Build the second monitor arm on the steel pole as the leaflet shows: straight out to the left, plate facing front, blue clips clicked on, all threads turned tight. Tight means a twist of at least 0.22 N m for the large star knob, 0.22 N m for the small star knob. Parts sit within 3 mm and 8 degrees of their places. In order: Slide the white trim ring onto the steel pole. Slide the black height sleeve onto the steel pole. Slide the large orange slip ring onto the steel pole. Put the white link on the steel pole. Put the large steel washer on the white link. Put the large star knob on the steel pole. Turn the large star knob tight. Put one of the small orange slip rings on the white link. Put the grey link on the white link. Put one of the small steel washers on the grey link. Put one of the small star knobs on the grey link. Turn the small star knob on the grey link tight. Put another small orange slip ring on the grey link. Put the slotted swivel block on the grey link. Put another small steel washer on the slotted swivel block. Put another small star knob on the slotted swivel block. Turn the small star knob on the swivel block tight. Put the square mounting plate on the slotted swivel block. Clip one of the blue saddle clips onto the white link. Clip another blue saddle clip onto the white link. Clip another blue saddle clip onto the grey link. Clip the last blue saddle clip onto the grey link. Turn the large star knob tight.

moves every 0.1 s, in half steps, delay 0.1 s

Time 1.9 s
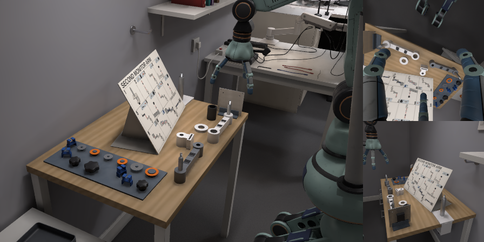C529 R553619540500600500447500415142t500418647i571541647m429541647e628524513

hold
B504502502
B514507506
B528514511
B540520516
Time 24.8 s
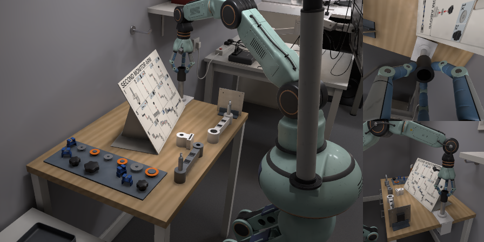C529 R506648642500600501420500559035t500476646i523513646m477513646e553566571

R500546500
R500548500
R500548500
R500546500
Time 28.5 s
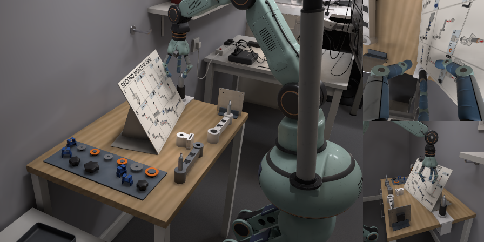C529 R500639606500600501420499559054t500465646i530518646m470518646e556544547

R483516395
R483528397
R483536397
R484538399
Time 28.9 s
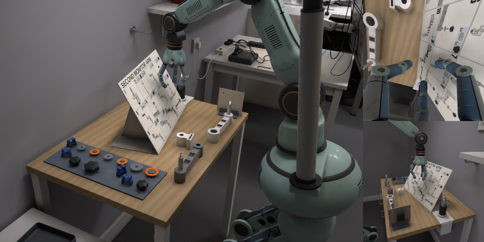C529 R497643582500600501420499559054t500465646i530518646m470518646e558538537

R485540397
R483536397
R482530394
R483528397
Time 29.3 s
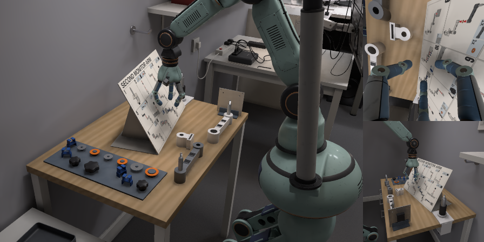C529 R493651560500600501420500559054t500465646i530518646m470518646e556537530

R483528397
R483530395
R483532395
R483532395
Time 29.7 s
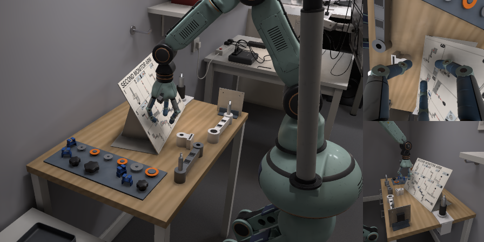C529 R490657537500600501420499559054t500465646i530518646m470518646e553537523

R483534395
R483534397
R484536399
R486536402
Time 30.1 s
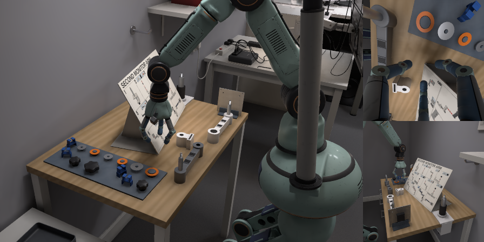C529 R486665514500600501420499559054t500465646i530518646m470518646e546540516

R485536410
R489532432
R492528456
R496524480
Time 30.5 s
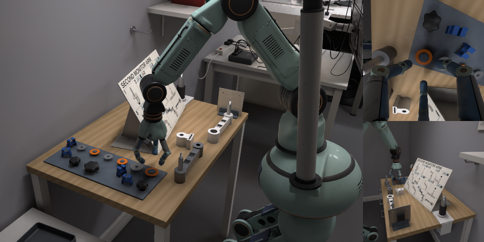C529 R483672494500600501420500559054t500465646i530518646m470518646e539546508

R500520494
hold
R499502502
R499500502
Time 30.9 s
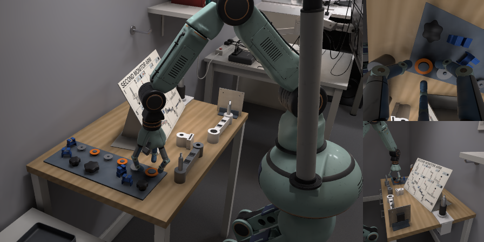C529 R483677492500600500420500559054t500465646i530518646m470518646e537548506

hold
hold
R499510502
R499518502499498502500
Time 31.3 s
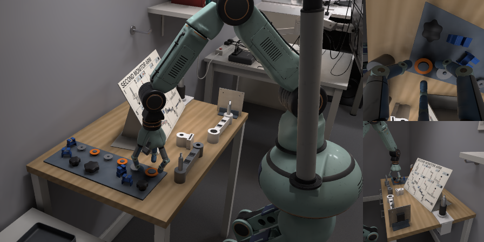C529 R483677492500600500420500559054t500465646i530518646m470518646e537548506

R499522502
R501520502500500500500
R502516501
R500512500
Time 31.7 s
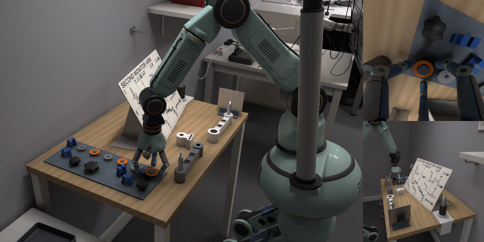C529 R483682492499600500419499559054t500465646i530518646m470518646e534551506

hold
hold
Rt500504500i496497500m503498500
hold
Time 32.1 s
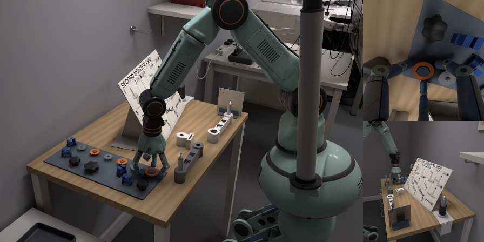C529 R483682492499600500419499559054t500465646i530518646m470518646e534551506

Rm503498500
Rt500504500i496498500m503498500
Ri496498500m503498500
Rt500504500i496498500m503498500
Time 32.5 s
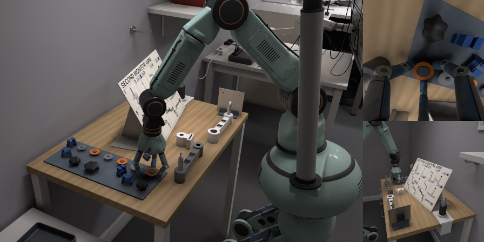C529 R483682492499600500419499559044t500470646i526515646m473516646e534551506

Rt500499500i501500500m503498500
Ri501500500m503498500
Rt500502500i496498499
Rt500507498i490495497m506496497
Rt500511497i486493495m511494495
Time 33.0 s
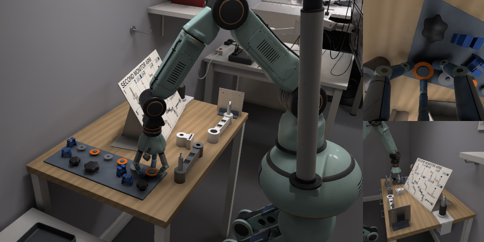C529 R483682492499600500419499559042t500470646i526514647m476514646e534551506

Ri487493495m512493495
hold
hold
R501484504
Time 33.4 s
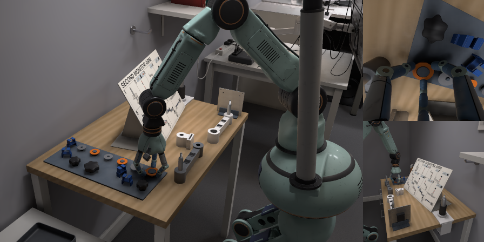C529 R483682492499600500419499559038t500472646i523513646m476514646e534551506

R502466513i488494495
R507460538
R512460564
R515458584
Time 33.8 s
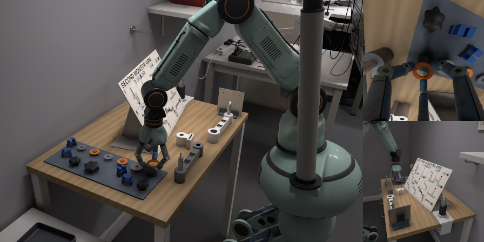C529 R484676498499600500419499559038t500472646i523513646m476514646e537547508

R518454593
R519456597
R518456599
R519458597
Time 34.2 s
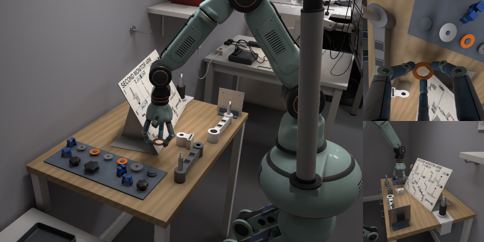C529 R487666519499600500419499559038t500472646i523513646m476514646e546541517

R517458597
R516460599
R518462601
R518464601
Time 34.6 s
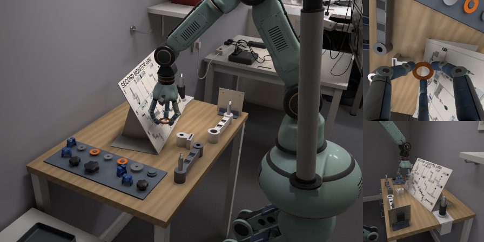C529 R491657541499600500419500559038t500472646i523513646m476514646e554537524

R516466601i488495496
R516468601
R515472603
R516478607
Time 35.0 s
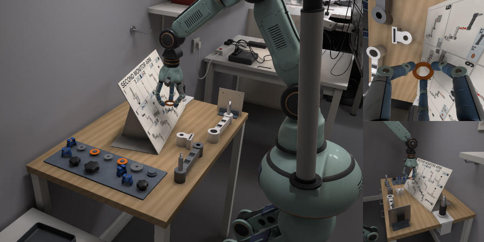C529 R495649563499600500419500559038t500472646i523513646m476514646e558536530

R514484607
R514488607
R515490609
R516492607
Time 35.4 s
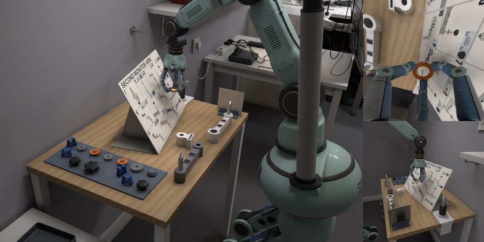C529 R498646586500600500419500559038t500472646i523513646m476514646e557539538

R514494607
R514496607
R513496608
R515496609
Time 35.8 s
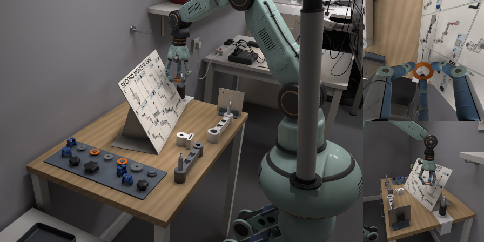C529 R502644613500600500419500559038t500472646i523513646m476514646e554548553

R515498609
R515500605
R511502595
R510508572
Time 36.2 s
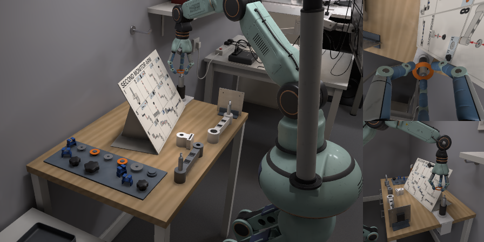C529 R505644633500600500419500559038t500472646i523513646m476514646e553557564

R507512548
R503516524
R500516506
R500510500
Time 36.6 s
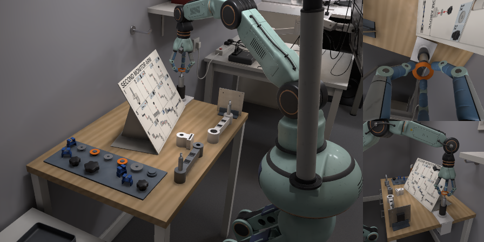C529 R506647642500600500419500559038t500472646i523513646m476514646e553566572

hold
R500500500
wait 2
R498512499498502501500
R498524501
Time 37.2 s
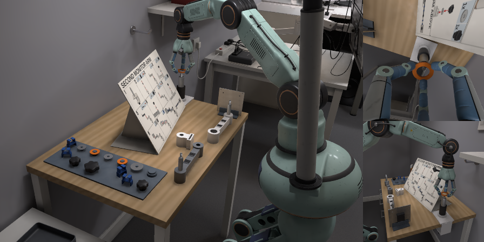C529 R506647642500600500419500559038t500472646i523513646m476514646e553566572

R499526502
R500524500t499509497i489495496m512495496
R500522500
R500518500
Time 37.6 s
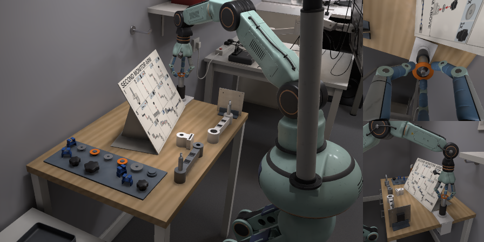C529 R505653642499600499420500560038t500472646i523513646m476514646e552568573

R500516500t499508497m513493495
R500518500
R500530500
R500538500
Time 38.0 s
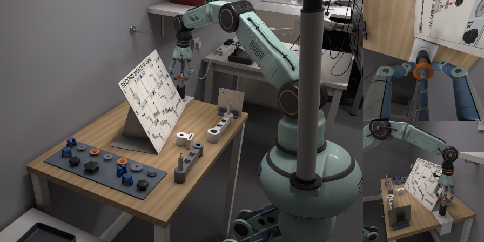C529 R505657642499600499420500560038t500473646i523514646m476514646e552570573

R500536500
R500528500
R500520500
R500516500
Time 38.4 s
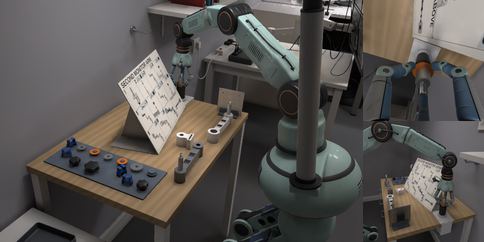C529 R505664642499600499420500560038t500473646i523514646m476514646e551573575

hold
hold
R500500500
Rt499508497i488496495m512493495
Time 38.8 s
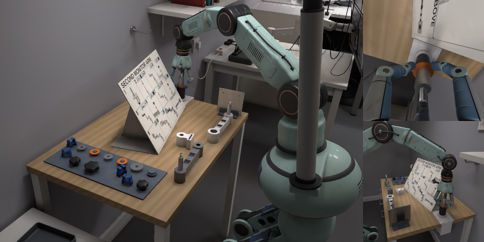C529 R505666642499600499420500560038t500473646i523514646m476514646e550573575

Rt499506498i491497497m509495497
Rt500502499i497499499m503498499
Rt500499500i501500500m499501500
Rt500497500i503501500m498502500
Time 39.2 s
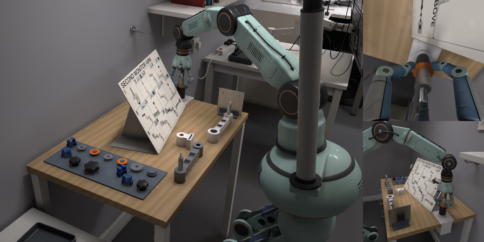C529 R505666642499600499420500560040t500472646i524514647m475515646e550573575

Rt500495500i504502500m496503500
Rt500493500i507504500m494503500
Rt500495500i505503500m496502500
hold
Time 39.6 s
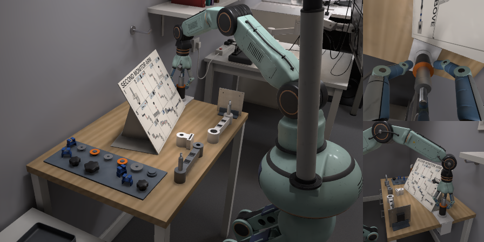C529 R505666642499600499420500560054t500465646i530518647m470518646e551573575

hold
hold
R500480500
R500462500
R500452500
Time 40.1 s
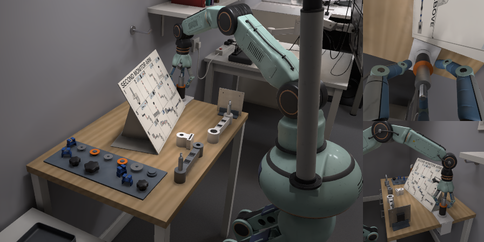C529 R505662642499600499420500560055t500464646i531518647m470518646e551572574

R500450500
R500448500
R500448500t500505500i495497500m505497500
R499446496t500502500i497498499m503498499
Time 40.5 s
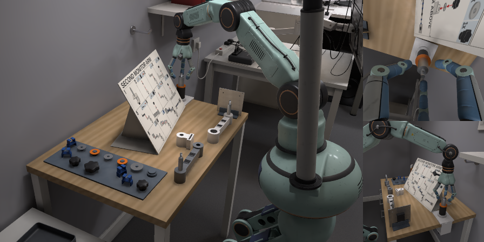C529 R505652642499600499420500560055t500465646i531518647m470518646e552569573

R496444486t500510497i486491495m514491495
R484438464t500504500i496498500m504497500
R475436443t500502501i498499501
R470440426t500501502i500500503m499500503
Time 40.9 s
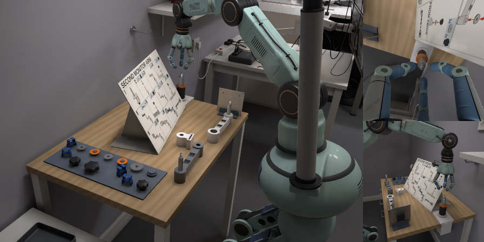C529 R503639637499600500420499560036t500472645i522513645m478512645e553563569

R468446417t500503501i499499501
R465450414t500506498i493496497m507496497
R464454412t500515494i481489490m520489490
R462458409t500500501i501501500m499501500
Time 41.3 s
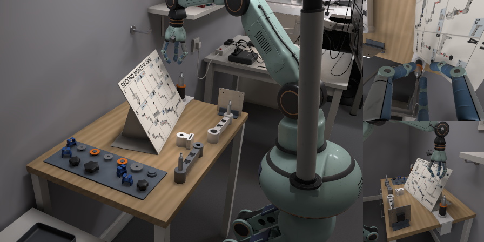C529 R496628619499600500420499560028t500476645i519511645m481511645e553552557

R462460409
R464462412t500493503i510506505
R464464412
R464464412
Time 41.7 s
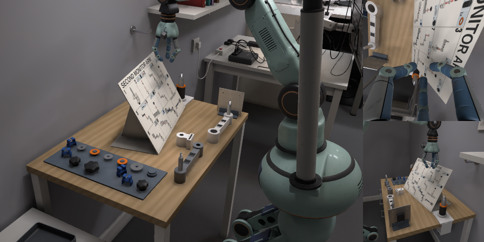C529 R488619599499600500420499560032t500475647i521512646m479512646e554544545

R467464415
R473470431
R479478450
R484484464
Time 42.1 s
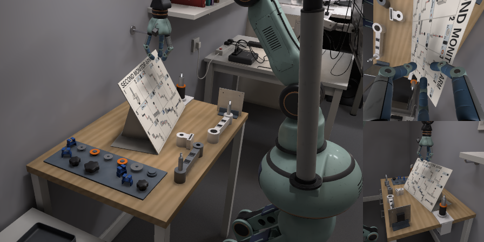C529 R481611581499600500420499560033t500475646i521512646m478513646e555540536

R489488474
R493494488
R499498498
hold
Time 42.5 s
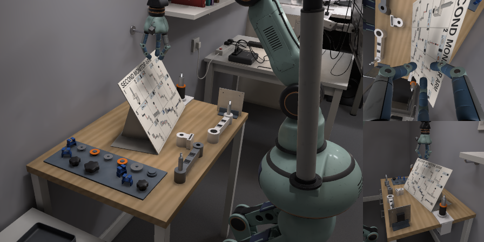C529 R479610578499600500420500560034t500475646i521512646m478513646e554539535

hold
hold
B509502499
B524504499
B537507499
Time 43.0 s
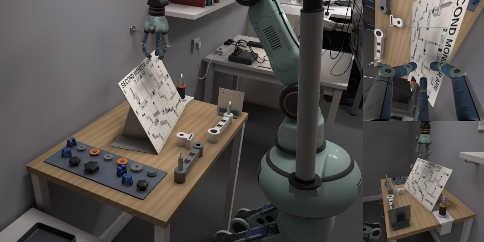C529 R479609578498600500420499560034t500475646i521512646m478513646e553539535

B541507498
B534506498
B518503499
hold
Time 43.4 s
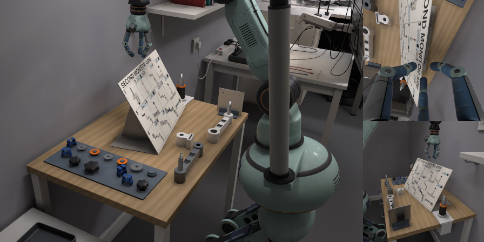C529 R461610584500600499420500560034t500475646i521512646m478513646e538539540

hold
hold
hold
hold
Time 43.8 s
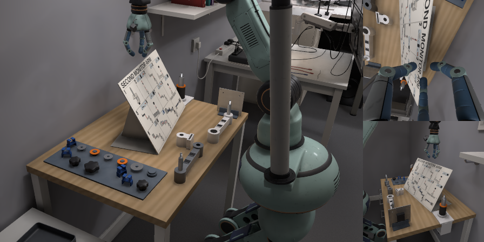C529 R463610583499600499420500560034t500475646i521512646m478513646e537539540

hold
R516480511499492498500
R525462520500484494500
R522450517498480493500
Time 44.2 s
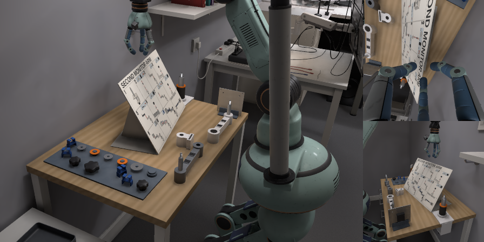C529 R465607585500600499418501557034t500475646i521512646m478513646e538539540

R510448507498478493500
R487470494498480491500
R468498482498480491500
R468534482496478493500
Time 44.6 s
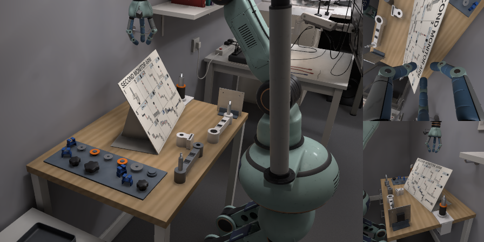C529 R465599586506600498410506543034t500475646i521512646m478513646e536541542

R484560489496476493500
R497562495496480493500
R502550501497484495500
R501534502499490498500
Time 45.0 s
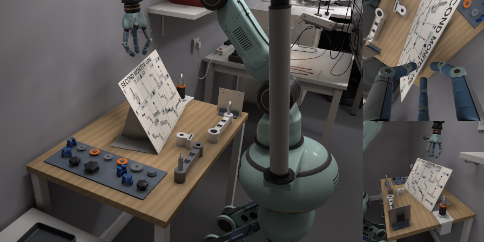C529 R462610583512599497405513528034t500475646i521512646m478513646e530545543

R500522500
R500512500500498500500
hold
hold
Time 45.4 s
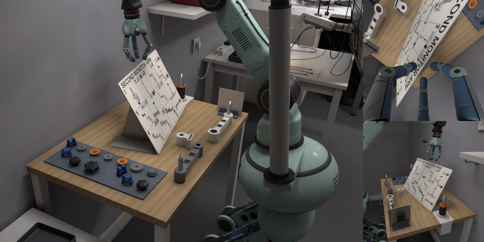C529 R462614584513599497404514524034t500475646i521512646m478513646e529546544

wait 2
R502510499
R504520499
R504524499
R504524499
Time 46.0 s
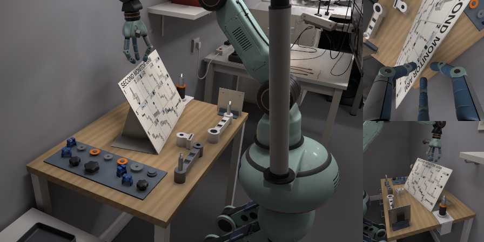C529 R462616584513599497404513525034t500475646i521512646m478513646e529546544

R504524499
R504524499
R504520499
R502514499
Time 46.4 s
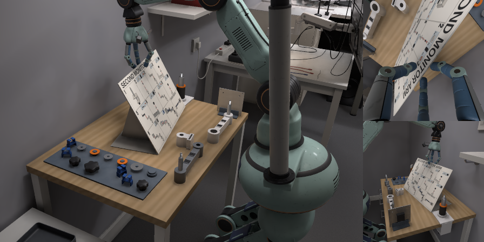C529 R463623583513599497404514525034t500475646i521512646m478513646e530546544

R500508500
hold
R500500500
Rt500505500i496498500m503498500
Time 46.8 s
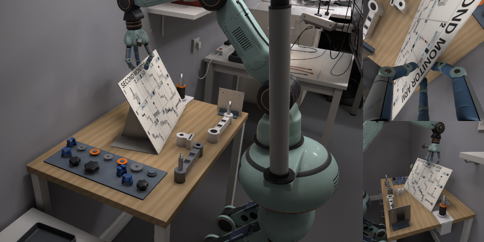C529 R464624583513599497404513525034t500475646i521512646m478513646e529546544

hold
Rt500505500i496497500m504498500
Rt500505500i496497500m504498500
Rt500505500i496497500
